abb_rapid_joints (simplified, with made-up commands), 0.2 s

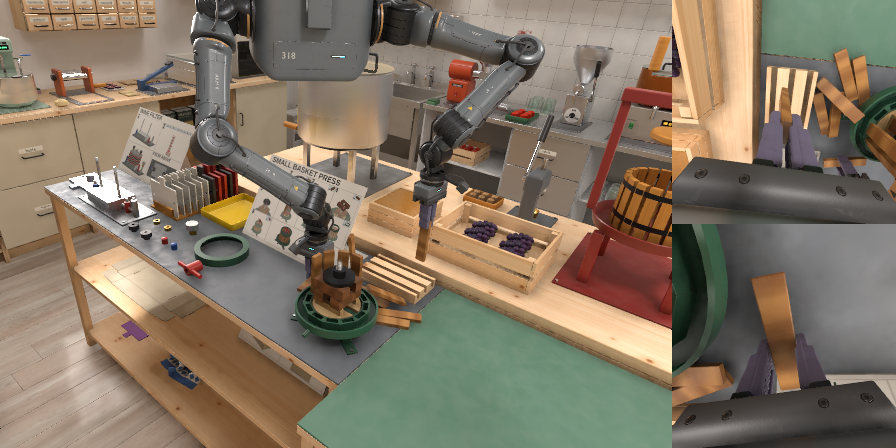R joints 40 10 -108 77 -48 -41 12, 234 -7 38, 1 2 -100, -69 -72 -2, 29. L joints 75 60 -121 121 -55 -29 -3, 290 294 227, 1 2 -100, 53 -85 -1, 11. Torso joints 748. Base. Camera 1358 -256 817, -86 23 -46, 23 97 5
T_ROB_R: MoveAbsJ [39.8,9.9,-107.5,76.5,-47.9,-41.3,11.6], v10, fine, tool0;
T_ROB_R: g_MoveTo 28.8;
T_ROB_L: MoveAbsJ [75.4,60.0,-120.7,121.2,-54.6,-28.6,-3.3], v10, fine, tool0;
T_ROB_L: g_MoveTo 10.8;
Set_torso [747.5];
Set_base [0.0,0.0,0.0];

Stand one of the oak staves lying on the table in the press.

T_ROB_R: MoveAbsJ [39.7,16.6,-105.3,85.4,-43.6,-41.0,14.4], v200, fine, tool0;
T_ROB_R: g_MoveTo 0.0;
T_ROB_L: MoveAbsJ [79.8,52.8,-117.7,125.3,-63.5,-25.7,3.9], v400, fine, tool0;
T_ROB_L: g_MoveTo 0.0;
Set_base [0.0,-0.2,0.0];
